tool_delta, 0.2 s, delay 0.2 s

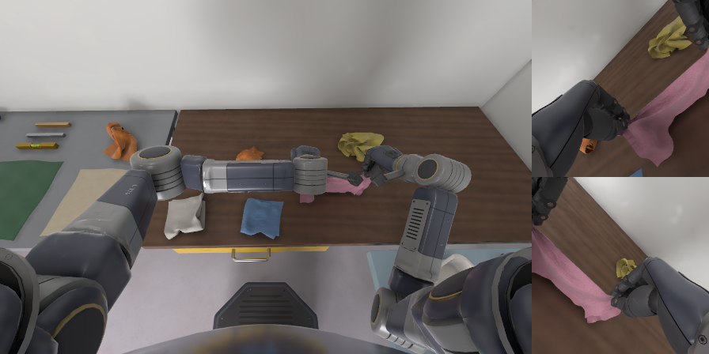R 307 550 368, 0 99 13, -21 -12 97, 0, tips 15 40 125, 22 52 126, 4 48 126, -12 47 122, -28 49 109. L 122 549 366, 0 99 13, -19 12 -97, 0, tips 13 -42 124, 22 -51 126, 1 -51 126, -13 -47 122, -27 -49 109. Base. Head 0 57. Camera 1469, 0 84 54, 100 0 0

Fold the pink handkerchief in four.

R495525486495499500500t505541475i496474487m501489493r500500500l500500500 L494474486506499500500t508461477i497525487m504512494r500499500l500500500 B500500500
